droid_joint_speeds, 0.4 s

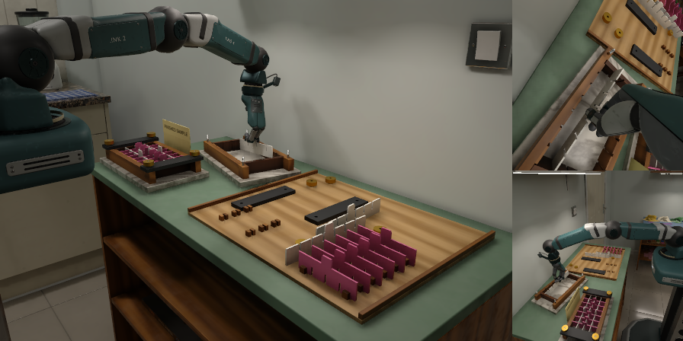R joints -17 77 34 79 126, 700 216 898, 6 53 -85, -35 -79 -51, 0, tips 35 60 114, 19 42 117, 5 40 110. Torso joints 703. Base. Camera -95 -826 1254, 58 74 -33, 78 -62 -1

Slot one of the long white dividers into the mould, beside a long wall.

[0.00, 0.03, -0.04, 0.01, 0.00, 1.00, 0.000, 0.000, 0.000, 0.000, 0.000, 0.000, 0.000, 0.000, 0.000, 0.000, 0.000, 0.000, 0.000]
